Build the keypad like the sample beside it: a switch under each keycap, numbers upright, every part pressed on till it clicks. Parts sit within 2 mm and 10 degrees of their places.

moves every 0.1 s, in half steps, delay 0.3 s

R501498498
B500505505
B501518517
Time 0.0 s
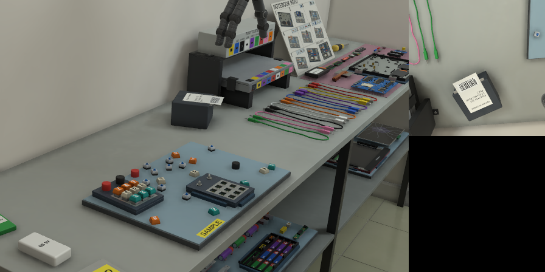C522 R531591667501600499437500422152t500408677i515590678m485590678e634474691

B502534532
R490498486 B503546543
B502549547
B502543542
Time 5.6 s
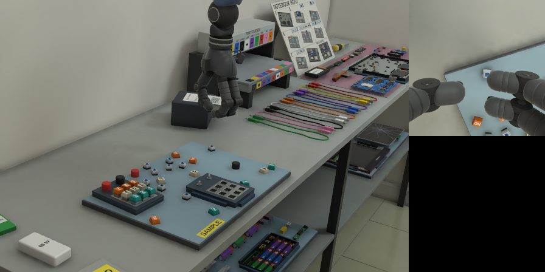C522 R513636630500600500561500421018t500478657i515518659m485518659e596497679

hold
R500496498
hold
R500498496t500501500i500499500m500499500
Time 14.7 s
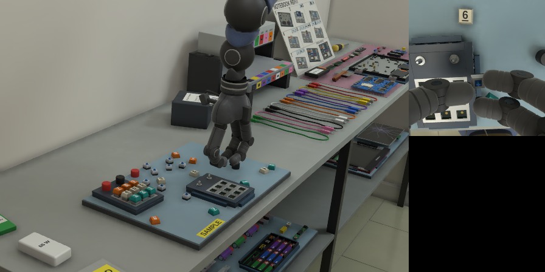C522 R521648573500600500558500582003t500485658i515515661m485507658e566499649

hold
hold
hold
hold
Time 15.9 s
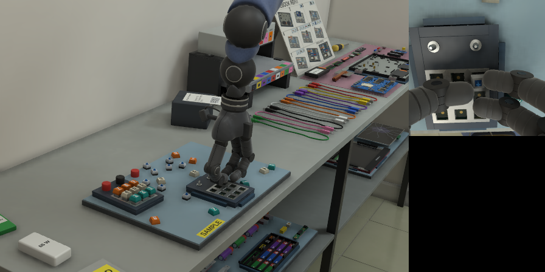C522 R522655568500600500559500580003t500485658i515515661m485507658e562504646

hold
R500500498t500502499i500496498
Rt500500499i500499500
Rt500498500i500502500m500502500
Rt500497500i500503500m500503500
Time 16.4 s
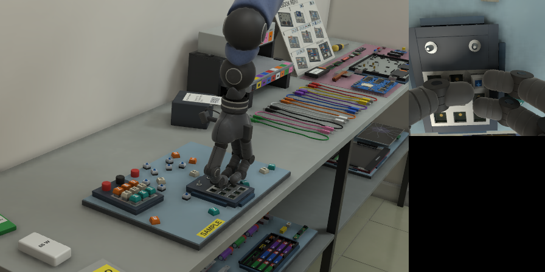C522 R522656568500600500559500580003t500486658i515515661m485507658e562505646

Rt500497500i500504500m500504500
R502498498t500498500i500502500m500506501
Ri500500499m500506501
Ri500499499m500505501
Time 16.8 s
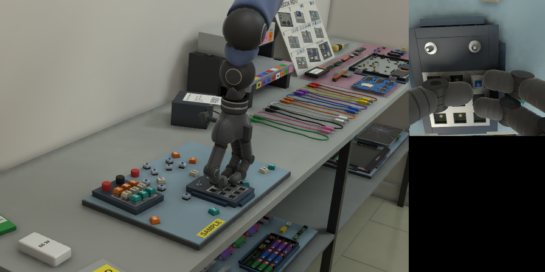C522 R522656568500600500559500580007t500483658i515517661m485509658e562505646

Rm500503501
Ri500499500m500502501
hold
hold
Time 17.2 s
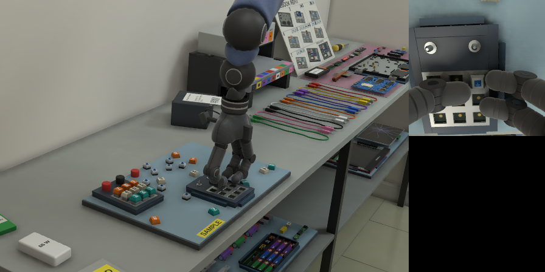C522 R522656568500600500559500580012t500482658i515518660m485515659e562505646

R502490498
R502476500
R503472510
R509484527
R509502529
R503516514
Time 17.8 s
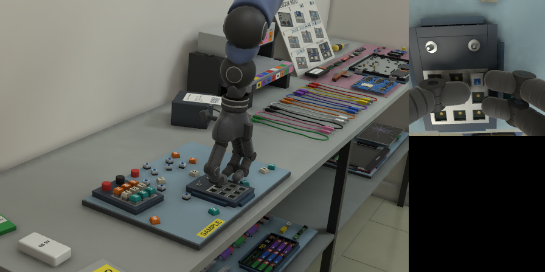C522 R522653569500600500559500580012t500482658i515517660m485516660e563503647

R498524496
R495528488
R497528490t500498504
Rt500495507
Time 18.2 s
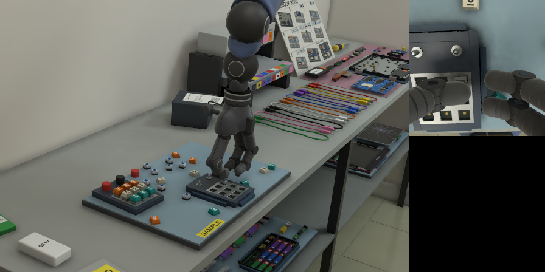C522 R523654573500600500559500580011t500483657i515517660m485516660e565504650

Rt500492510
Rt500490511
Rt500489512
R500500500t500483513i500503500m500504500e497494494
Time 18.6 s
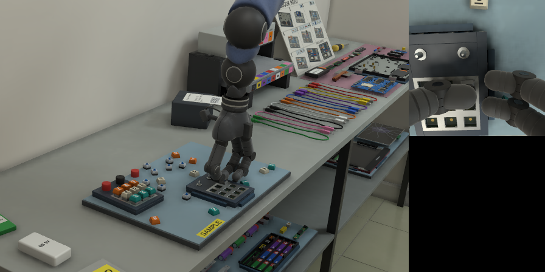C522 R522656572499600499559501580006t500488651i515517660m485516660e564506650

R496466500t500481514e505470491
R478452500504504498500t500480512
R450462505506508495500t500491504
R423478510506512495500t500505496
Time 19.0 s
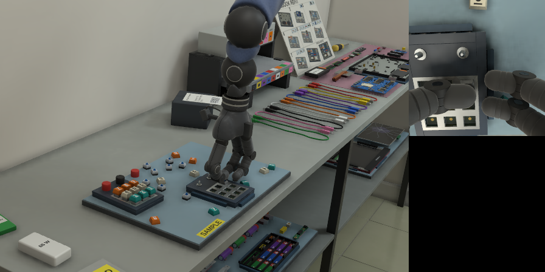C522 R522654572499600499559501580012t500483657i515518660m485518660e565503650

R403488516508516495500t500509494
R393494519507516493500t500508494
R389498520507516493500t500504497e455518434
R395502519508516495500e457522434
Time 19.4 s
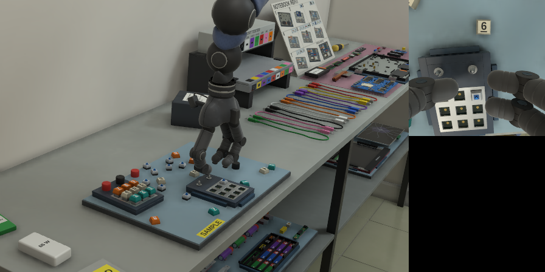C522 R510648574502600502564497576025t500472663i515520660m485520660e561501643

R409506514508514497500e459526436
R437520511506510497500
R462534506504506500500
R482536504
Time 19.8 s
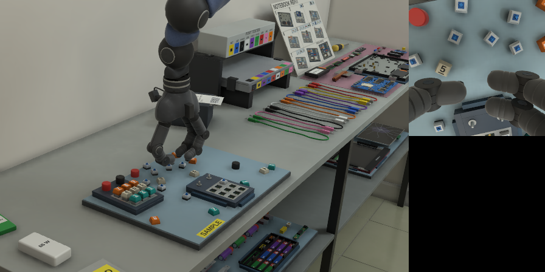C522 R488648578508599506573490568020t500478659i515520660m485520660e553505630

R496520500
hold
hold
hold
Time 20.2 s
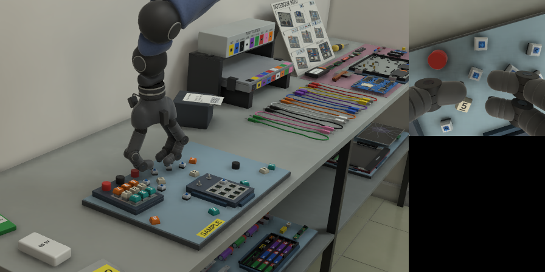C522 R480655580510599508575487565019t500478659i515520660m485520660e549510626

R502508498
R502516498
R502514496
R502506496
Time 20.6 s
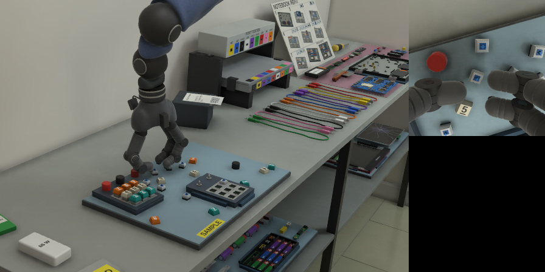C522 R480655580509599508575488565019t500478659i515520660m485520660e549511626

R502502496
R502500498
hold
hold
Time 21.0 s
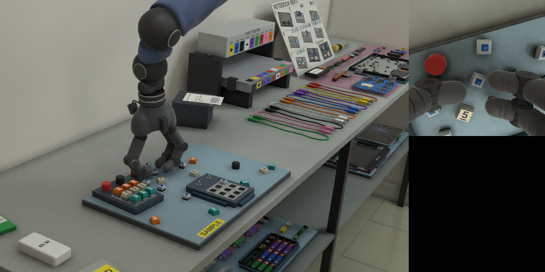C522 R480658580509599508575488565019t500478659i515520660m485520660e549512626

hold
Rt500504500i500495500m500496501
R500498498t500505500
Ri500495500m500495500
Rt500504500i500495500m500494500
Rt500504500i500495500m500494500
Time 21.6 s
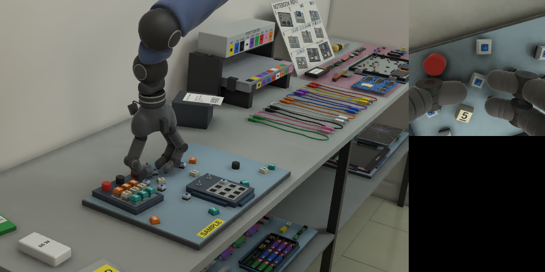C522 R480658580509599508575488565014t500481659i515517660m485518661e549512626

Rt500498500i500500499m500495500
Ri500501499m500494499
R502500498t500501499i500498499m500499499
Rt500505498i500496499m500499499
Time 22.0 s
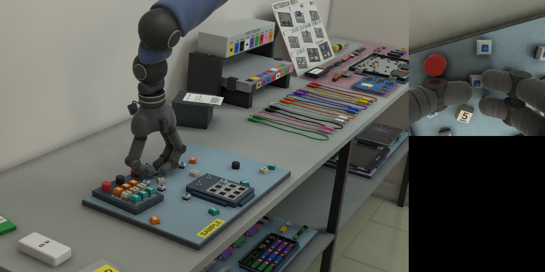C522 R480658580509599508575488565006t500484659i515513661m485511661e549512626

Rt500504499i500497500m500498500
Rt500501499i500499500m500499500
Rt500502499i500498499m500499500
Rt500504498i500496498m500498499
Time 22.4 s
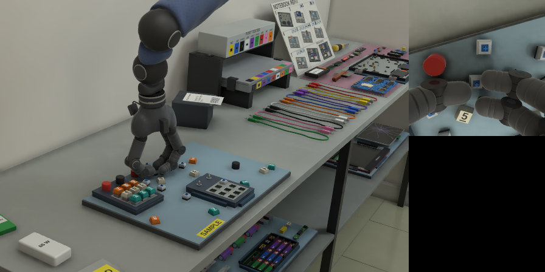C522 R480658580509599508575488565005t500484659i515513660m485509660e549512626

Rt500505497m500498498
Ri500495497m500497498
Rm500498499
Rt500505498i500494497
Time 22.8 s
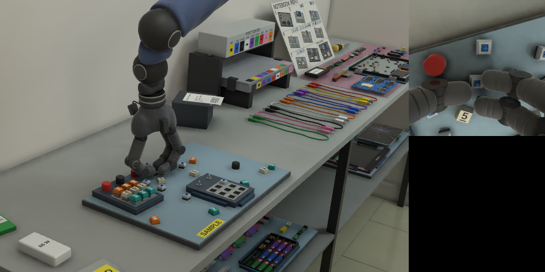C522 R480658580509599508575488565004t500484659i515513660m485507659e549512626

hold
hold
hold
hold
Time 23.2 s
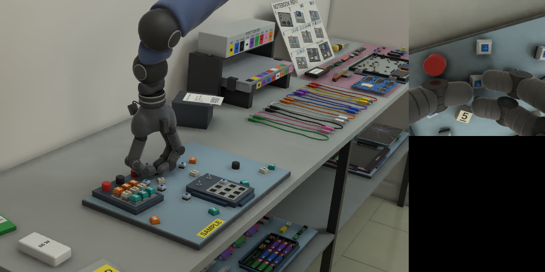C522 R480658580509599508575488565002t500484658i515514661m485505658e549512626

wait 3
R500496498
R502480498
R502462498
R502452498
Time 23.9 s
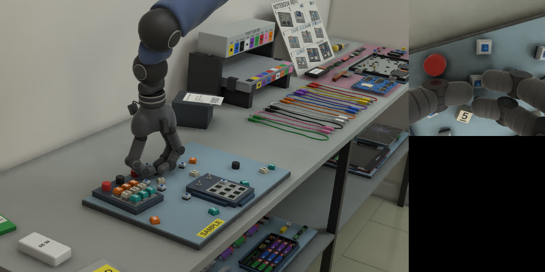C522 R480658580509599508575488565002t500485659i515514661m485505658e549512626

R506454497
R527468489500496500500
R554482480500490500500
R579488472500486500500
